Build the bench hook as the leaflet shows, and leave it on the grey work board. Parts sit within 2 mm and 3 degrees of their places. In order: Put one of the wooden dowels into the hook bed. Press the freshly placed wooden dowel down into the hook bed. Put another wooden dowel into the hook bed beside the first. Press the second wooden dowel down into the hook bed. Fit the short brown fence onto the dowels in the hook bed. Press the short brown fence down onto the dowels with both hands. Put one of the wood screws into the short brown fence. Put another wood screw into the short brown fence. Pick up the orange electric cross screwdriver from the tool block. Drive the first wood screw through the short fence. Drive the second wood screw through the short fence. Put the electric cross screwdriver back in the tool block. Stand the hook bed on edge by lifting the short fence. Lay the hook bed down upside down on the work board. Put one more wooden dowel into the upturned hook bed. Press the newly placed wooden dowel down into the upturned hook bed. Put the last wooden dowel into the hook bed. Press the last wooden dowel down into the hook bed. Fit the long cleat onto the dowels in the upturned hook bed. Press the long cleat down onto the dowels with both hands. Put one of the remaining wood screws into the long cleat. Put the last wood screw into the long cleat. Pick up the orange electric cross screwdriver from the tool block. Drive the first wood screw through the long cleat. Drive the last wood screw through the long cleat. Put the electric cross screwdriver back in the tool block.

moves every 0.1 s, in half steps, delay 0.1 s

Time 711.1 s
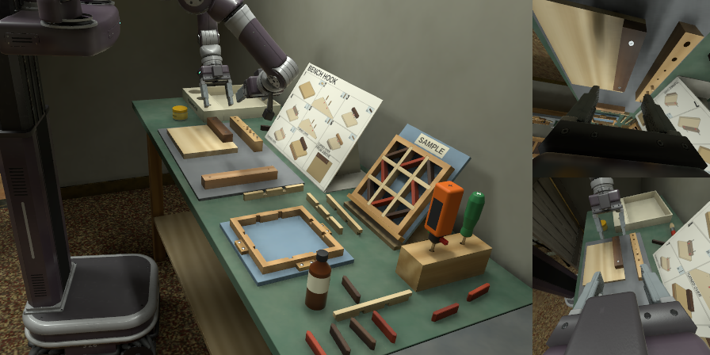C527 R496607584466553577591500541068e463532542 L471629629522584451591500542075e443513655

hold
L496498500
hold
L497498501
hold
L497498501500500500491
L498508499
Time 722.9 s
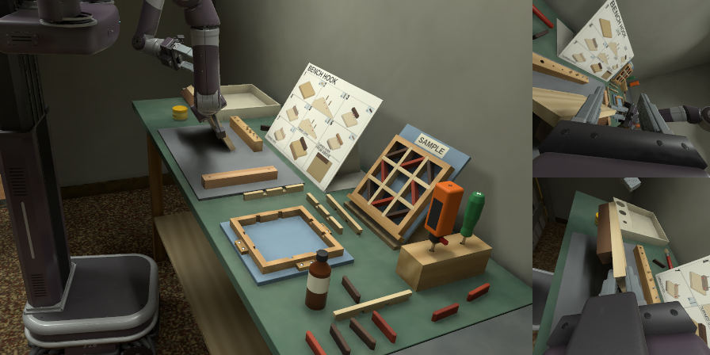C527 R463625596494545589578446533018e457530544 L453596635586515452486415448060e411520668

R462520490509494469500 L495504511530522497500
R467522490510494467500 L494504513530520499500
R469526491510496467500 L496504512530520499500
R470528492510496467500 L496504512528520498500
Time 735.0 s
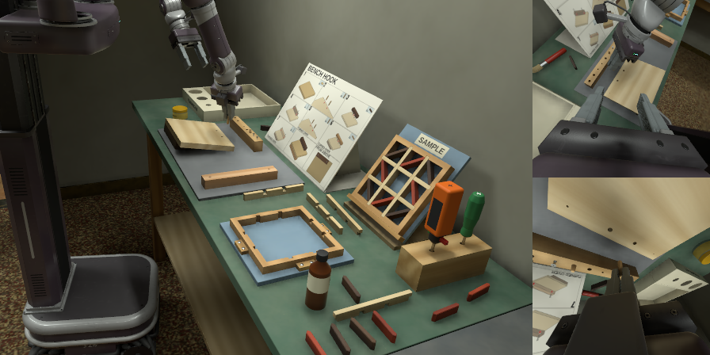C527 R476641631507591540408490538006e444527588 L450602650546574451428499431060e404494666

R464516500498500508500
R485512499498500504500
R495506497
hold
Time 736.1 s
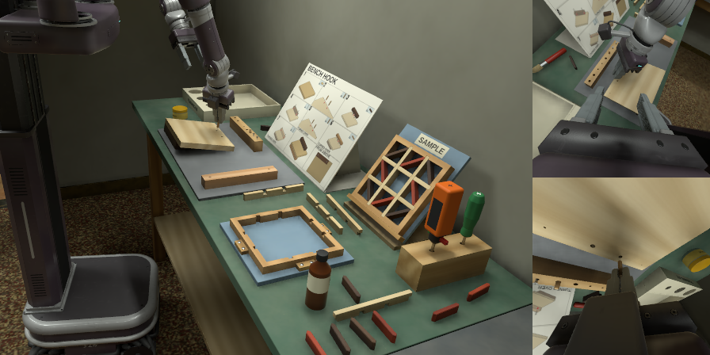C527 R470645631502592539408486538006e443529590 L450602650546574451428499431060e404494666

R496512503
R497512501503502499500
R496512500
R496510498
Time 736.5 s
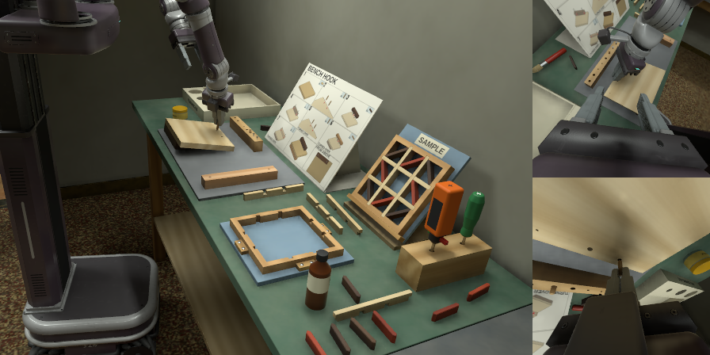C527 R469648632502592539409486538006e442532591 L450602650546574451428499431060e404494666

R497506496
hold
hold
R497502496499498502517
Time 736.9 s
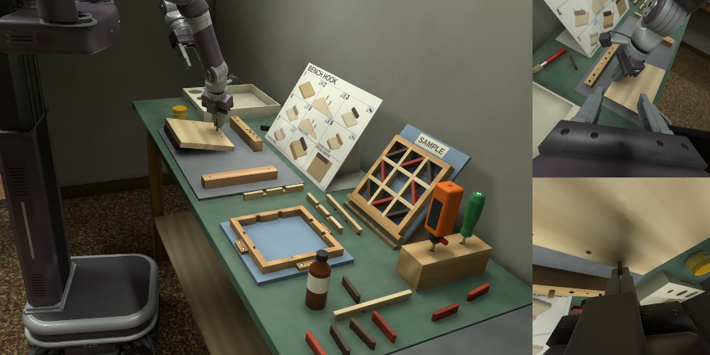C527 R469649633503592540409486538006e442534590 L450602650546574451428499431060e405494666

hold
R497500496500500500500
hold
R499496497497500501500
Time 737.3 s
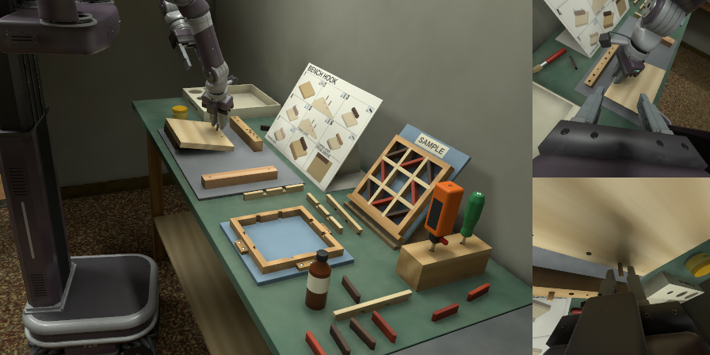C527 R469650632502592539409486538023e442534591 L450602650546574451428499431060e405494666

R497496496492500503500
R496492496486498506500
R496488494477496511500
R498486490474496512500
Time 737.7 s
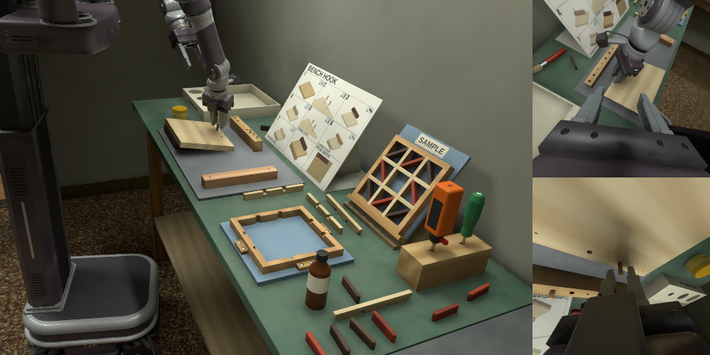C527 R469649632499594534409486538023e444532593 L450602650546574451428499431060e404494666

R502488487475496510500
R508494488481498506500
R513500487490500502500
R513508488496500500500
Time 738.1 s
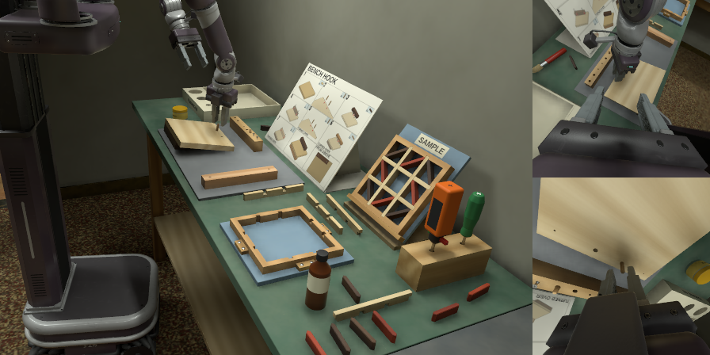C527 R470647630492598517409486538023e446530597 L450602650546574451428499431060e404494666

R506514492
R500516496
R497522496500500500500
R497524496
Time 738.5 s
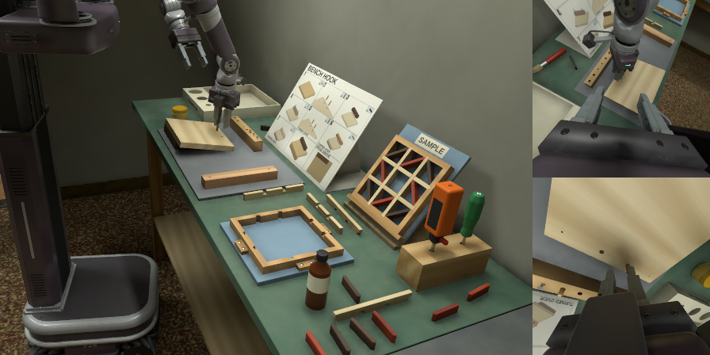C527 R471649629491598515409486538024e446533597 L450602650546574451428499431060e405494666

R497524496 L501500498
R497522496
hold
hold
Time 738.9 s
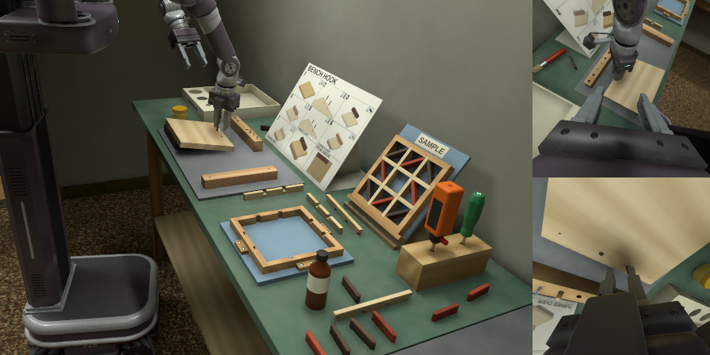C527 R471650629490598516409485538024e446535596 L449602649546574451428500431060e405494666

hold
R499510497
R504498496499500497500
R519482494504500493500
R536466491511500487500
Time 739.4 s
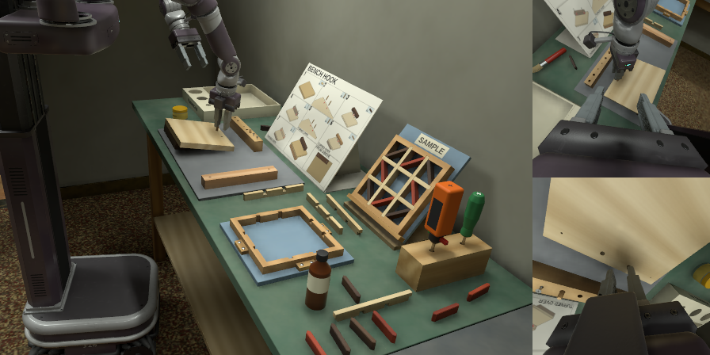C527 R472649629491598516409486538023e447535596 L450603650546574451428499431060e405494666

R550462485520500483500
R561468477526500479500
R570474472528502476500
R572478473526502475500
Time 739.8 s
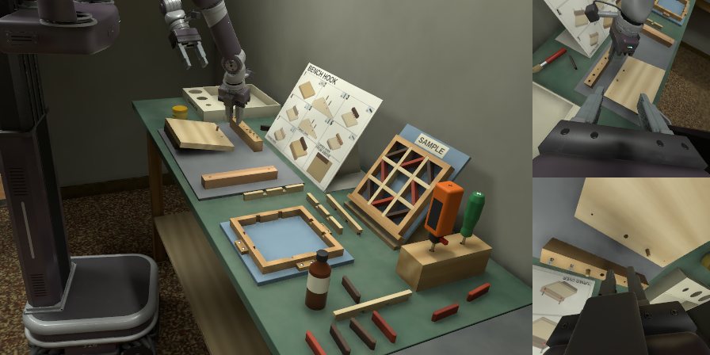C527 R485642625504595531407492537023e451528590 L450602650546574451428499431060e404494666

R561486477521500479500
R547494483517500484500
R525504490510500489500
R507510495
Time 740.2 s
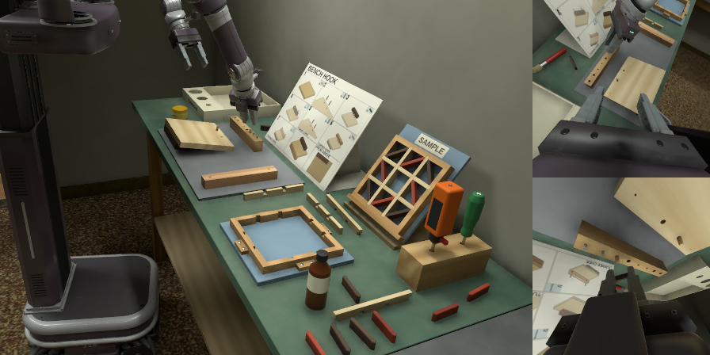C527 R497640621517588545407499537023e452530580 L450602650546574451428499431060e404494666

hold
hold
hold
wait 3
R497504501502500501500
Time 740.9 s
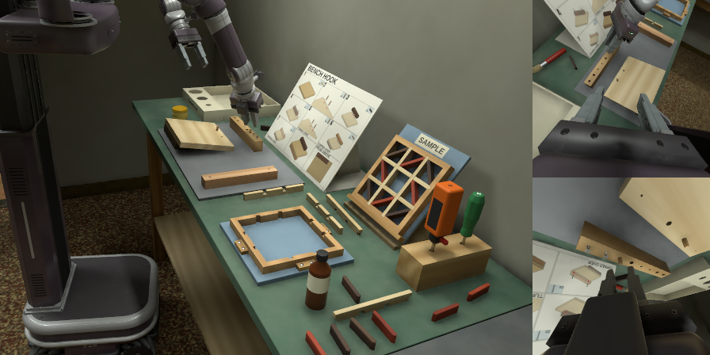C527 R497642621518588545407500537023e452532579 L450602650546574451428499431060e404494666

R497512501
R498518499
R498522499
R498518499
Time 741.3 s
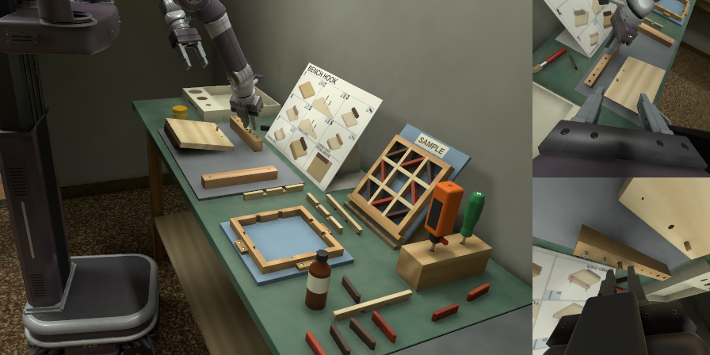C527 R497645621517587546407499537023e452535579 L450602650546574451428499431060e404494666

R498510499
R496504498
R498500499
hold
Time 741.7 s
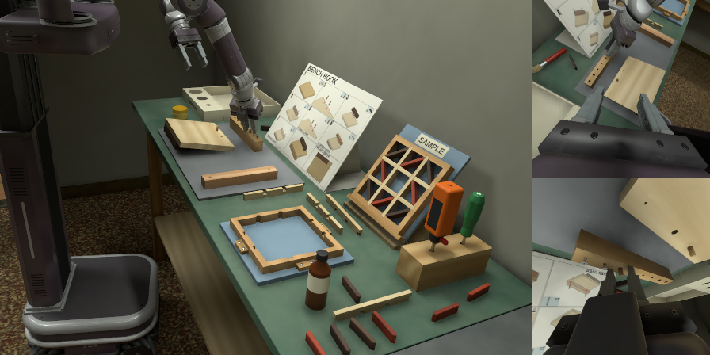C527 R497648621517587546407499537023e452539579 L450602650546574451428499431060e404494666

R498498499500500500477
hold
hold
hold
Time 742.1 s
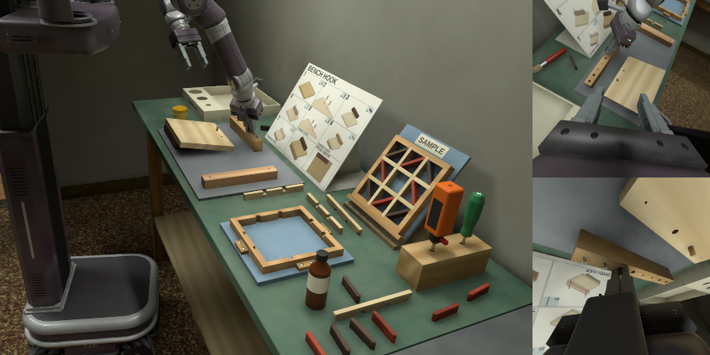C527 R497648621517587545407499537006e452539579 L450602650546574451428499431060e404494666

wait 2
R498486499
R496474498
R486464497499500502500
R475460496497500505500
R445478495496500513500
